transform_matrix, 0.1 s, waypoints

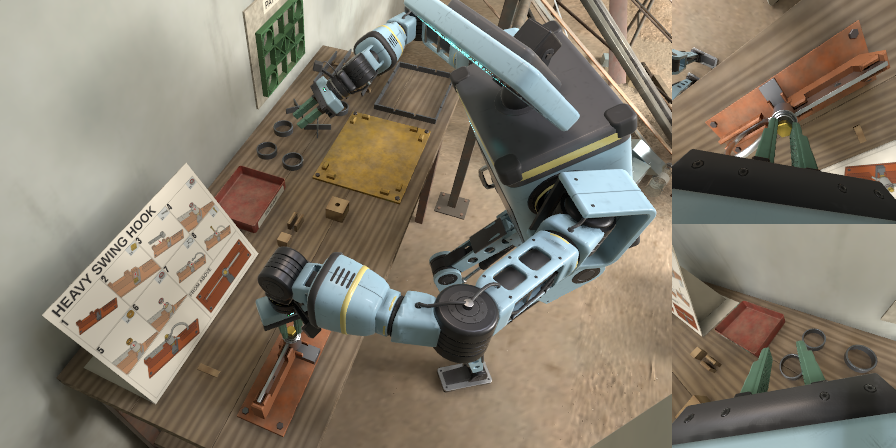R 551 -327 160, 80 14 -58, 18 -98 0, 35. L 627 285 100, 0 0 -100, 97 26 1, 18. Base. Camera 604 755 1001, -9 -63 -77, -99 14 1
right matrix: 0.570 0.177 0.802 0.551 0.102 -0.984 0.145 -0.327 0.815 -0.001 -0.579 0.160; gripper: 0.035
left matrix: -0.261 0.965 0.005 0.627 0.965 0.261 0.004 0.285 0.002 0.006 -1.000 0.100; gripper: 0.018
base: 0.000 0.000 0.000

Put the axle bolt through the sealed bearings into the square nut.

right matrix: 0.570 0.177 0.802 0.550 0.102 -0.984 0.145 -0.327 0.815 -0.001 -0.579 0.160
left matrix: 0.316 0.949 0.007 0.627 0.949 -0.316 0.002 0.285 0.004 0.006 -1.000 0.098; gripper: 0.000
